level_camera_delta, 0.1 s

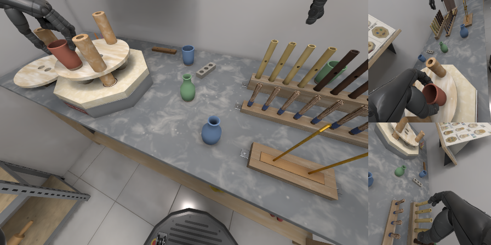R 261 102 259, 20 97 14, -56 0 83, 77, tips 15 1 124, 24 93 126, 7 93 126, -10 40 66, -21 39 60. L -363 166 387, 0 100 0, -94 0 -34, 47, tips 15 -14 124, 24 -76 126, 6 -76 126, -10 -42 56, -22 -41 51. Base. Camera 359, -5 83 56, 100 7 0

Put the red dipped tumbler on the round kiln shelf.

R540505533499504502497t500502500i500500500m500499500r500500500l500500500 L500495500500500500503t500501500i500497500m500497500r500500500l501501500 B500500500
